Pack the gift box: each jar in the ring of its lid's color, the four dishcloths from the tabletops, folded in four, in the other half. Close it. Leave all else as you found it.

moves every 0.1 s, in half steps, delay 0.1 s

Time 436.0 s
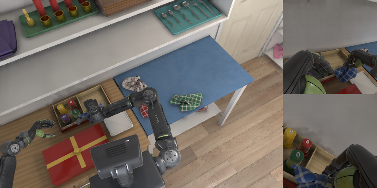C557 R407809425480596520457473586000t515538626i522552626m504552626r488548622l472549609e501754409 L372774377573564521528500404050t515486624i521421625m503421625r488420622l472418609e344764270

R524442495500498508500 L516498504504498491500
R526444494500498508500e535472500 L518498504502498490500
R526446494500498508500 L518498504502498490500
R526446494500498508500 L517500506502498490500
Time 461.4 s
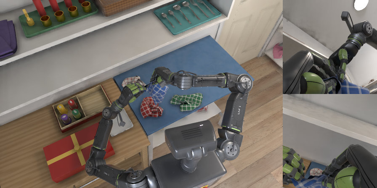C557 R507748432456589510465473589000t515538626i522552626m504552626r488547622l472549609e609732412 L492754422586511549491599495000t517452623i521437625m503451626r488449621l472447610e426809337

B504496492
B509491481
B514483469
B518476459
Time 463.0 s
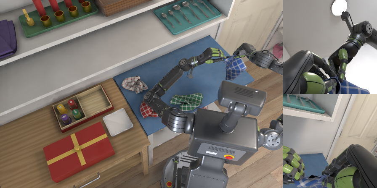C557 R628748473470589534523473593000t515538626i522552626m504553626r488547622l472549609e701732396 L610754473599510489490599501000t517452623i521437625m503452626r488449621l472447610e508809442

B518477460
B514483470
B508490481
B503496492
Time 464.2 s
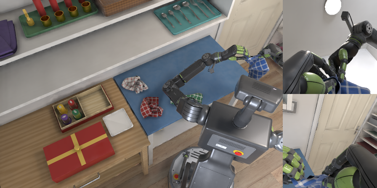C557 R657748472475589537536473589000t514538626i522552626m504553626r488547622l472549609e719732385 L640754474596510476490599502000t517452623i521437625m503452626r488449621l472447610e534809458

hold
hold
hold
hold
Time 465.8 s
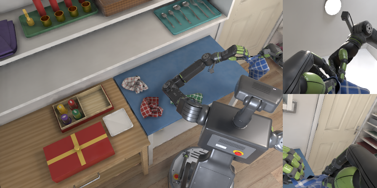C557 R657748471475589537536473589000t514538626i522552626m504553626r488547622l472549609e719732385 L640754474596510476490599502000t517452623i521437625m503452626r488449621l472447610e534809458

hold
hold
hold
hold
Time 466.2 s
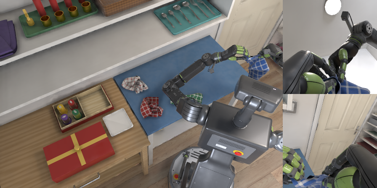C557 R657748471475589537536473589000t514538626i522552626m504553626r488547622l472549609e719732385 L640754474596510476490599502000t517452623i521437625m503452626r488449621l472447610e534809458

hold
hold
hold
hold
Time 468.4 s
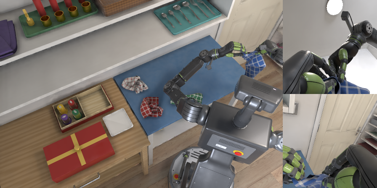C557 R653747479475590537536473589000t514538626i522552626m504553626r488547622l472549609e714731391 L636753482596510476490599502000t517452623i521437625m503452626r488449621l472447610e536809458

R479490538 L481492539e521500505
R482492533 L485492531e521500505
R486494524 L486494524e518500504
R492496515 L490496516e514500503
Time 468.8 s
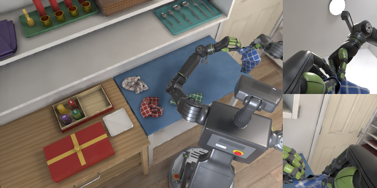C557 R649746488476590537536473589000t514538626i522552626m504553626r488547622l472549609e708730398 L631752491596510476490599502000t517452623i521437625m503452626r488449621l472447610e540810459

R497496505
L500496500
hold
hold
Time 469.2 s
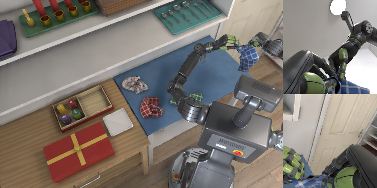C557 R648745491476589537536473589000t514538626i522552626m504553626r488547622l472549609e706729400 L630752493596510476490599502000t517452623i521437625m503452626r488449621l472447610e542810459

hold
R500498498t502515495i498493497m500497498r500502500l500502500
Rt501503498i499503500m500505500r499511501l499508501
Rt501489499i499514501m500515500r499520500l499519501
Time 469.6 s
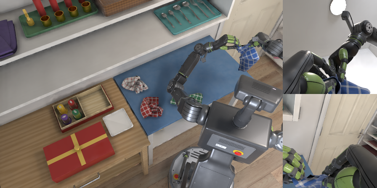C557 R648745490476589538536473589000t514538626i522552626m504553626r488548622l472549609e706729400 L630752493596510476490599502000t517452623i521437625m503452626r488449621l472447610e542810459

Rt501484499i499517500m501513499r500521500l500521500
Rt500483499i500518499m500514499l501513499
Rt500491499i500509498r501507499l501507499
Rt500497500i500503499m500504500l501504499
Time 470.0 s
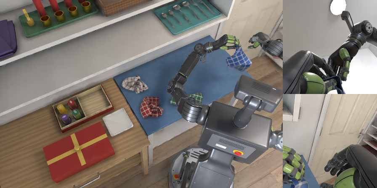C557 R648745491476589538536473589027t515526625i521568626m504567625r487569622l472570610e706729400 L630752493596510476490599502000t517452623i521437625m503452626r488449621l472447610e542810459

hold
Rl500502500
hold
hold
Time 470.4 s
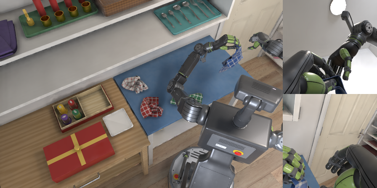C557 R648745491476589538536473589034t515522624i521572625m504571625r488572621l473574609e706729400 L630752493596510476490599502000t517452623i521437625m503452626r488449621l472447610e542810459

hold
hold
hold
hold
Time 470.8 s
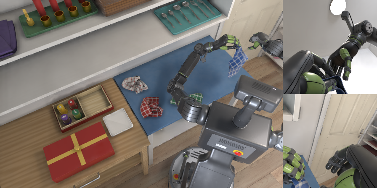C557 R648745491476589538536473589034t515522625i521572625m504571625r488572621l472574609e706729400 L630752493596510476490599502000t517452623i521437625m503452626r488449621l472447610e542810459

hold
hold
hold
hold
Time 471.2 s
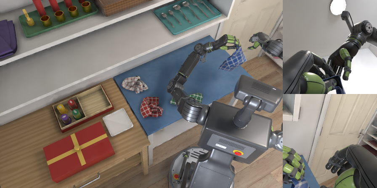C557 R648745491476589538536473589034t515522625i521572625m504571625r488572621l472574609e706729400 L630752493596510476490599502000t517452623i521437625m503452626r488449621l472447610e542810459

hold
hold
hold
hold
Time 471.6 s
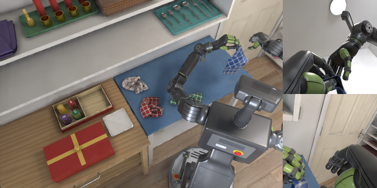C557 R648745491476589538536473589034t515522625i521572625m504571625r488572621l472574609e706729400 L630752493596510476490599502000t517452623i521437625m503452626r488449621l472447610e542810459

hold
hold
hold
hold
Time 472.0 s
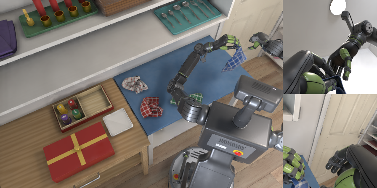C557 R648745491476589538536473589034t515522625i521572625m504571625r488572621l472574609e706729400 L630752493596510476490599502000t517452623i521437625m503452626r488449621l472447610e542810459

hold
hold
hold
hold
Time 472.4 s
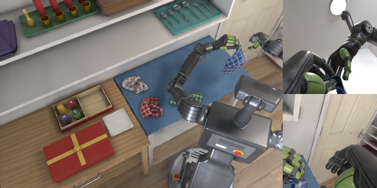C557 R648745491476589538536473589034t515522625i521572625m504571625r488572621l472574609e706729400 L630752493596510476490599502000t517452623i521437625m503452626r488449621l472447610e542810459

hold
hold
hold
hold
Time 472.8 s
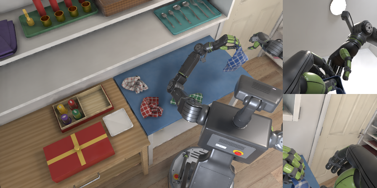C557 R648745491476589538536473589034t515522625i521572625m504571625r488572621l472574609e706729400 L630752493596510476490599502000t517452623i521437625m503452626r488449621l472447610e542810459

hold
hold
hold
hold
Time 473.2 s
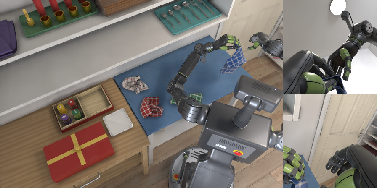C557 R648745491476589538536473589034t515522625i521572625m504571625r488572621l472574609e706729400 L630752493596510476490599502000t517452623i521437625m503452626r488449621l472447610e542810459

hold
hold
hold
hold
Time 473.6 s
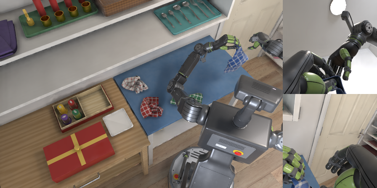C557 R648745491476589538536473589034t515522625i521572625m504571625r488572621l472574609e706729400 L630752493596510476490599502000t517452623i521437625m503452626r488449621l472447610e542810459

hold
hold
hold
hold
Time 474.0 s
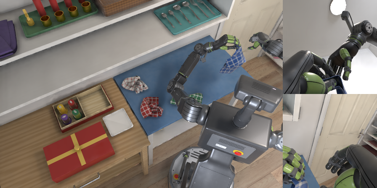C557 R648745491476589538536473589034t515522625i521572625m504571625r488572621l472574609e706729400 L630752493596510476490599502000t517452623i521437625m503452626r488449621l472447610e542810459

hold
hold
hold
hold
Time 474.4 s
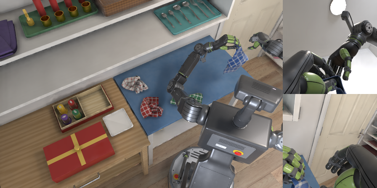C557 R648745491476589538536473589034t515522625i521572625m504571625r488572621l472574609e706729400 L630752493596510476490599502000t517452623i521437625m503452626r488449621l472447610e542810459

R512498493499500504500 L499496496499496506500
R525498487501498506500 L497494497495490513500e480496499
R541498483502498509500 L495492497492484519500
R550498479502498511500 L495490497491482522500
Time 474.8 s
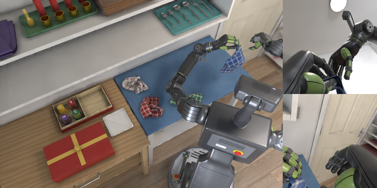C557 R650745490473589537536473589034t515522625i521572625m504571625r488572621l472574609e708731399 L630752493597514479485599500000t517452623i521437625m503452626r488449621l472447610e539809459

R551502477501498513500 L495490497490482524500
R548510480501498515500 L495490497490480524500
R539516484501496515500 L496490499490480524500
R530522486500496516500e529526472 L496490499490480524500
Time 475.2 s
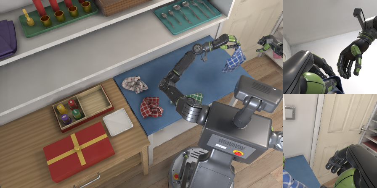C557 R660747486465586538538476589034t515522625i521572625m504571625r488572621l472574609e717737392 L629751494595530490469595489000t517452623i521437625m503452626r488449621l472447610e526801460

R524526487500496516500e527528473 L497490497490480524500
R519530488502496519500 L497490495490482526500
R515534489502496519500 L499490496490482526500
R512540491502498519500 L499490498490480524500
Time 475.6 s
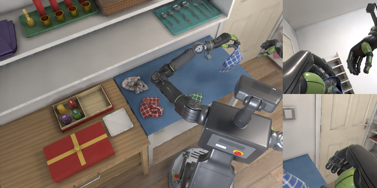C557 R665752484453580537537480591034t515522625i521572625m504571625r488572621l472574609e723744386 L628750494588547501455586477000t517452623i521437625m503452626r488449621l472447610e514782460

R511540490502496519500 L499492498490480524500
R511540490502496519500 L499490498490480526500
R511542490502496519500 L499490498490480526500
R510542492502496519500 L500490498490480526500
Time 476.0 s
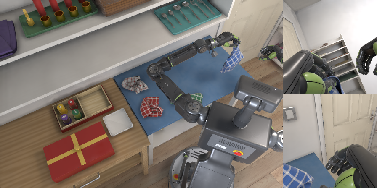C557 R667760482443574536538484591034t515522625i521572625m504571625r488572621l472574609e728753381 L627749495579561508445576465000t517452623i521437625m503452626r488449621l472447610e509764459

R506542493501496521500 L500490500490480526500
R503542495502496519500 L500490500490480524500
R501544496500496518500e508530485 L500492498490480524500
R497544497500498518500e504526491 L500490498490478524500
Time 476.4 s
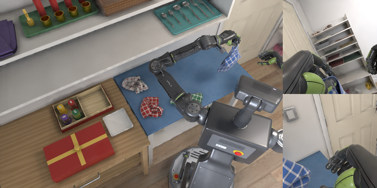C557 R668770481431563535537489592034t515522625i521572625m504571625r488572621l472574609e730761377 L626748495563577513438560449000t517452623i521437625m503452626r488449621l472447610e513755460

R494544499502498517500e506530493 L500490500490480524500
R492546500502496517500e500534498 L500492500490480526500
R489546502500496516500e500534498 L502492499492480527500
R489546504500498516500e497532503 L502492499492480525500
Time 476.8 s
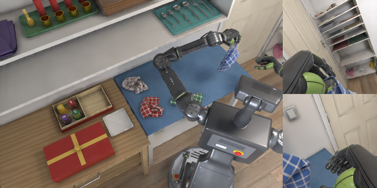C557 R667780481422553534536493593034t515522625i521572625m504571625r488572621l472574609e731767375 L625747496545588515437543435000t517452623i521437625m503452626r488449621l472447610e519747462

R487548503502498517500e497530503 L500492500490480524500
R487546503502496517500 L500490500490480524500
R487546503500496516500 L500494498490480526500
R487542503501498515500 L502492499490482524500
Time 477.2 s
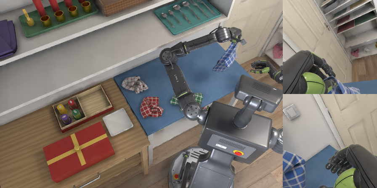C557 R664790482416543532534497594034t515522625i521572625m504571625r488572621l472574609e731774376 L625746496526596513442527423000t517452623i521437625m503452626r488449621l472447610e529738463

R489538502501498515500 L500494500493484523500
R491530502501498513500 L500494500494486517500
R492522500502498509500 L499494498495490513500
R492514500 L499496498498494510500
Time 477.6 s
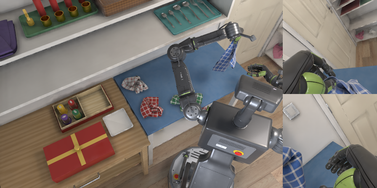C557 R662798483411533531533500595034t515522625i521572625m504571625r488572621l472574609e729780377 L625745496509599509448512415000t517452623i521437625m503452626r488449621l472447610e538731463

R496506499500500502500
L499498498500498502500m501504498
R499498498
hold
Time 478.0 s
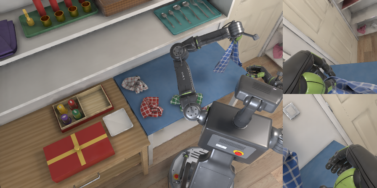C557 R661801483410531531532500595034t515522625i521572625m504571625r488572621l472574609e729783377 L625745496504600508451509413000t517452623i521437625m503452626r488449621l472447610e541729463

hold
hold
R496496499 L496498499
R494496499
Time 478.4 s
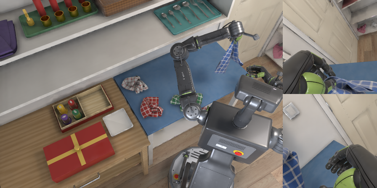C557 R661801483410531531532500595034t515522625i521572625m504571625r488572621l472574609e729783377 L625745496504600507451508413000t517452623i521437625m503452626r488449621l472447610e541729463

hold
L498498500
hold
hold
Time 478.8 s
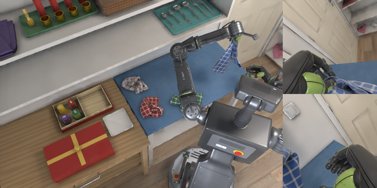C557 R661800483410531531532500595034t515522625i521572625m504571625r488572621l472574609e729782377 L624745496504600507451508413000t517452623i521437625m503452626r488449621l472447610e541729463

hold
hold
hold
hold
